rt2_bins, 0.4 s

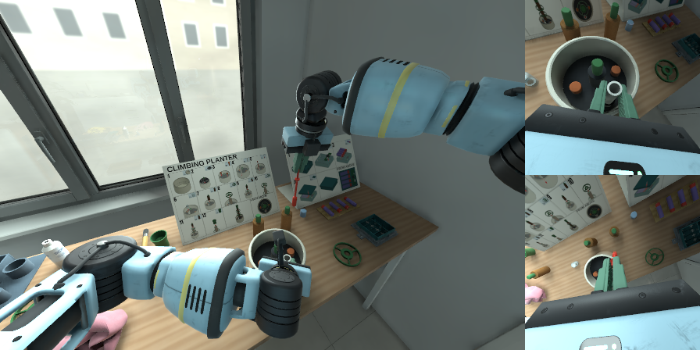R 632 -103 324, 24 6 -97, 20 -98 -1, 5. L 480 -66 113, 73 -19 -65, -25 -97 1, 21. Base. Camera 189 0 567, 86 0 -52, 0 -100 0

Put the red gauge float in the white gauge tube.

0 128 128 128 128 128 128 255 129 128 130 128 127 128 167 128 128 128
